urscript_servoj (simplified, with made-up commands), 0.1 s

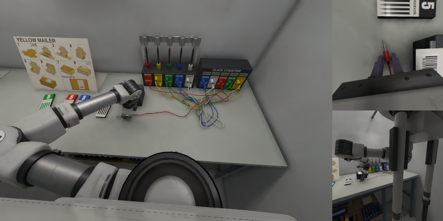R joints -85 97 104 124 111 86 38, 611 251 18, 6 38 -92, 98 16 13, 23. Torso joints 603. Base. Head 4 54. Camera 243 5 585, 59 4 -81, 6 -100 0
servoj([-1.4903, 1.6956, 1.8074, 2.1704, 1.9433, 1.5078, 0.6604])
rq_move(201)
set_torso([0.603])
set_base([0.000, 0.000, 0.0000])
set_head([0.0627, 0.9438])

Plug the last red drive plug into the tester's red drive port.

rq_move(254)
set_base([0.000, 0.000, -0.0001])
set_head([0.0600, 0.9420])
